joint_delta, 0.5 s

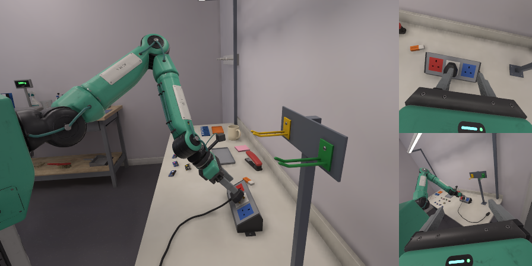R joints 59 21 -7 111 -75 88 -5, 504 -105 1390, -1 98 -20, 99 -2 -14, 110. L joints 7 120 -50 131 27 -46 -60, 379 625 1007, 44 50 -74, 73 -69 -2, 59. Torso joints 700. Camera 748 100 1409, -66 68 -32, 73 68 -6

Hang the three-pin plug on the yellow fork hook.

R500500500499500500500500 L524468383456379558553515
